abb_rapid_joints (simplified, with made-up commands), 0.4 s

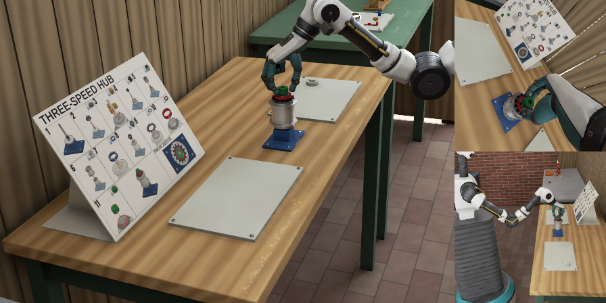R joints 46 10 89 15 -94 -7, 624 -279 150, 0 0 -100, 99 15 0, 27, tips 16 26 124, 24 68 126, 6 68 125, -10 42 61, -21 39 56. Torso joints 307. Base. Camera 751 1228 735, 2 -89 -45, -100 1 -6
MoveAbsJ [46.1,9.9,88.6,14.8,-94.2,-7.1], v10, fine, tool0;
g_MoveTo 27.4;
Set_thumb [15.8,25.6,124.3];
Set_index [23.7,68.2,125.6];
Set_middle [5.8,67.6,125.4];
Set_ring [-9.9,42.1,61.1];
Set_little [-21.5,39.4,55.8];
Set_torso [306.6];
Set_base [0.0,0.0,0.0];

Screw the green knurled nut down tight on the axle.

MoveAbsJ [58.0,17.1,68.6,46.0,-103.5,-51.6], v400, fine, tool0;
g_MoveTo 28.2;
Set_thumb [15.5,25.2,124.3];
Set_index [23.7,67.7,125.5];
Set_middle [5.8,68.6,125.4];
Set_ring [-9.8,42.0,63.8];
Set_little [-21.3,38.8,58.9];
